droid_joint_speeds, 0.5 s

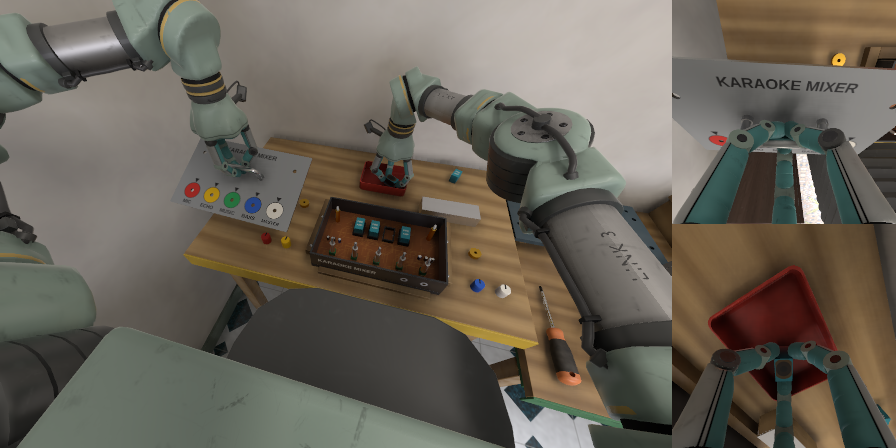R joints 94 -6 -112 38 -98 89 -106, 652 14 30, 8 3 -100, 51 -86 2, 27, tips 0 -14 145, 12 7 146, -31 18 147. L joints 116 59 -104 110 -113 114 -48, 441 325 161, 0 0 -100, 50 -87 0, 0, tips 0 7 146, 5 -2 146, -6 -3 145. Torso joints 266. Base. Camera 100 22 494, 59 16 -79, 25 -97 0

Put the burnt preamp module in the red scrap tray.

[0.00, 0.00, 0.00, 0.00, 0.00, 0.00, 0.00, 0.75, 0.002, -0.033, 0.011, 0.044, 0.019, 0.020, -0.049, 0.028, 0.015, 0.00, 0.00, 0.00, 0.00, 0.00, 0.00, 0.00, 0.93, 0.000, 0.000, 0.000, 0.000, 0.000, 0.000, 0.000, 0.000, 0.000, 0.000, 0.000, 0.000, 0.000]
